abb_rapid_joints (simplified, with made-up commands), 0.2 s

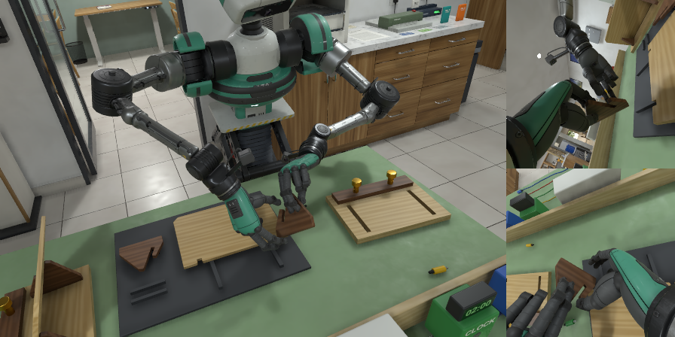R joints 113 52 -116 91 113 -40 71, 597 -146 115, -16 78 -60, 79 -27 -55, 77, tips 15 1 124, 24 93 126, 6 92 125, -10 40 66, -21 39 60. L joints 66 29 -74 103 -6 -29 32, 591 -96 138, 76 -24 -60, -20 80 -57, 5, tips 15 -35 124, 25 -55 126, 6 -55 125, -10 -42 56, -22 -42 51. Torso joints 193. Base. Camera 1160 -358 665, -80 23 -55, 33 94 -8
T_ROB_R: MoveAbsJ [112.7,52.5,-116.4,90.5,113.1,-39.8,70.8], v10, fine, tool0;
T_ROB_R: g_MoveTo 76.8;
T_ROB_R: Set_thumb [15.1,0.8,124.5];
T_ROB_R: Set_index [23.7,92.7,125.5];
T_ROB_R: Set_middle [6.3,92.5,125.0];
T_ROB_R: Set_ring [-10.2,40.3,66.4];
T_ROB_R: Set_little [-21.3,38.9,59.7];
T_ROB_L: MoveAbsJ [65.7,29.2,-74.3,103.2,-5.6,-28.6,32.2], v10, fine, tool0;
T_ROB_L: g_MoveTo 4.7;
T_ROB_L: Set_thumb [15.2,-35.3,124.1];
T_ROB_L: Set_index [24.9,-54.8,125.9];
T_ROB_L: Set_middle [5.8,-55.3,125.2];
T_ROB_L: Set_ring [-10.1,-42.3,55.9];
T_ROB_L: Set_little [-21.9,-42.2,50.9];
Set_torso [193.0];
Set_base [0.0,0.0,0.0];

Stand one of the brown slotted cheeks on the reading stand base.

T_ROB_R: MoveAbsJ [113.1,54.3,-114.5,88.9,115.1,-43.3,67.4], v150, fine, tool0;
T_ROB_R: g_MoveTo 76.6;
T_ROB_R: Set_thumb [14.8,0.6,124.5];
T_ROB_R: Set_index [23.8,92.3,125.4];
T_ROB_R: Set_middle [6.3,92.6,124.9];
T_ROB_R: Set_ring [-10.3,40.6,65.8];
T_ROB_R: Set_little [-21.3,39.2,59.4];
T_ROB_L: g_MoveTo 0.0;
T_ROB_L: Set_thumb [17.3,-53.2,117.5];
T_ROB_L: Set_index [22.0,-44.2,121.8];
T_ROB_L: Set_middle [5.7,-46.8,120.7];
T_ROB_L: Set_ring [-10.2,-42.5,55.8];
T_ROB_L: Set_little [-21.6,-42.2,50.7];
Set_base [0.0,0.1,0.0];
